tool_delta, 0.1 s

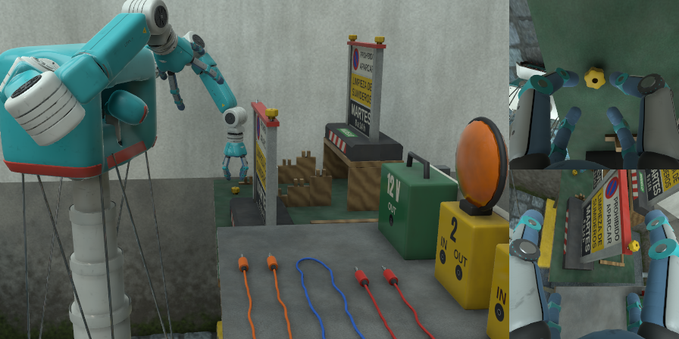R -143 115 1258, 31 61 73, 91 3 -41, 126, tips 0 -73 123, 72 0 123, 0 72 123, -72 0 123. L -72 530 1947, -1 100 0, 67 1 74, 49, tips 0 31 124, 31 0 124, 0 -31 124, -31 0 123. Base. Camera 1300, 0 25 97, 100 0 0

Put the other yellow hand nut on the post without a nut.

L500499502t500500500i500500500m500500500r500500501 B500500500
